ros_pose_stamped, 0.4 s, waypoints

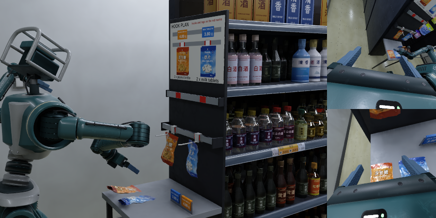R 438 -36 129, 76 9 -64, 9 -100 -3, 110. L 184 466 484, 76 -43 -49, -32 -90 29, 110. Base. Camera -232 -1504 649, 50 85 -15, 86 -50 0
right_pose: {position: {x: 0.4376, y: -0.0365, z: 0.1290}, orientation: {x: -0.906, y: -0.034, z: -0.421, w: 0.033}}
right_gripper: {position: 0.1100}
left_pose: {position: {x: 0.1839, y: 0.4662, z: 0.4843}, orientation: {x: 0.859, y: -0.074, z: 0.462, w: 0.208}}
left_gripper: {position: 0.1100}
base: {forward: 0.0000, left: 0.0000, turn_left: 0.000}

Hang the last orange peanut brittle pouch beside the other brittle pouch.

right_pose: {position: {x: 0.4106, y: -0.0149, z: 0.0722}, orientation: {x: -0.975, y: -0.012, z: -0.221, w: 0.003}}
left_pose: {position: {x: 0.1839, y: 0.4662, z: 0.4845}, orientation: {x: 0.859, y: -0.074, z: 0.462, w: 0.208}}
base: {forward: -0.0001, left: -0.0001, turn_left: 0.000}
